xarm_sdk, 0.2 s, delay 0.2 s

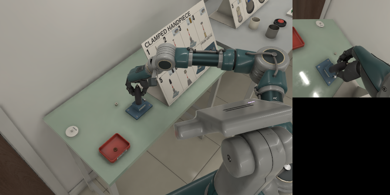R 581 -31 111, -1 0 -100, 66 75 -1, 19, tips 15 30 124, 24 64 125, 5 64 125, -9 40 58, -21 39 53. Base. Camera -31 193 864, 59 -25 -77, -42 -91 -3
arm.set_servo_cartesian([580.9, -31.0, 110.9, -179.7, -0.3, 138.7])
arm.set_gripper_position(167)
arm.move_thumb(14.8, 29.9, 124.2)
arm.move_index(23.9, 63.7, 125.4)
arm.move_middle(5.3, 63.8, 125.4)
arm.move_ring(-9.4, 40.3, 58.3)
arm.move_little(-21.0, 39.5, 53.0)
base.move(0.0, 0.0, 0.0)

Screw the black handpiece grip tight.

arm.set_servo_cartesian([579.0, -30.4, 110.4, -179.3, 0.0, 97.6])
arm.set_gripper_position(33)
arm.move_thumb(17.2, 55.5, 114.3)
arm.move_index(21.7, 50.8, 121.2)
arm.move_middle(5.3, 50.7, 120.0)
arm.move_ring(-9.6, 41.5, 56.1)
arm.move_little(-20.7, 39.8, 52.4)
base.move(0.0, -0.1, 0.0)
